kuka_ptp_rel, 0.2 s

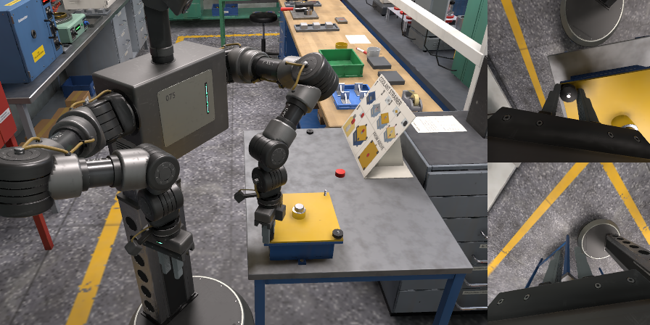R joints 114 54 -117 137 -75 5 71, 379 -336 1072, 0 1 -100, -99 -16 0, 23. L joints 103 -8 -126 103 -51 4 -145, 420 -6 960, -1 0 -100, -27 96 0, 31. Torso joints 841. Base. Camera 957 -778 1814, -53 66 -54, 79 61 -3

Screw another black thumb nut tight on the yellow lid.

L: PTP_REL {A1 0.69, A2 -0.48, A3 -1.02, A4 0.14, A5 1.29, A6 0.34, A7 -8.63}
L: GRIP(21.3)
